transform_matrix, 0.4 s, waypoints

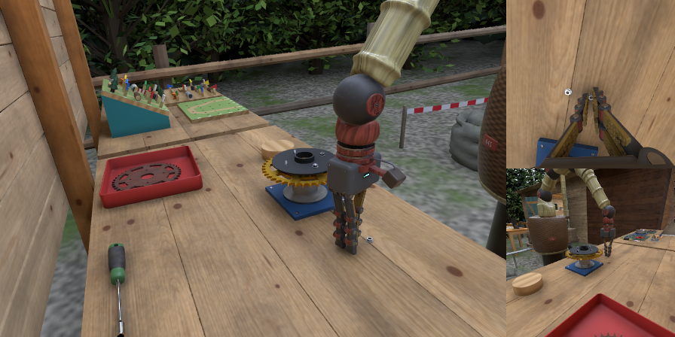R 609 327 20, 1 0 -100, 74 67 1, 7. Base. Camera 715 882 435, 12 -90 -41, -99 -10 -8
matrix: -0.674 0.739 0.011 0.609 0.739 0.674 0.002 0.327 -0.006 0.009 -1.000 0.020; gripper: 0.007
base: 0.000 0.000 0.000

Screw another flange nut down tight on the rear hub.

matrix: -0.673 0.739 0.009 0.609 0.739 0.673 0.000 0.327 -0.006 0.007 -1.000 0.046; gripper: 0.005
